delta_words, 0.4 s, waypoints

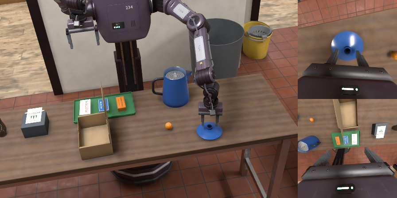R -354 848 1464, 0 100 0, -99 0 -14, 110. L 207 1250 1319, -1 100 0, -99 -1 12, 55. Base. Camera 1310, -5 63 77, 100 7 0

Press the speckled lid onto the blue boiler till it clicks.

R right 0 L down 19 away 1 tipaway 0 close 40 B500500500
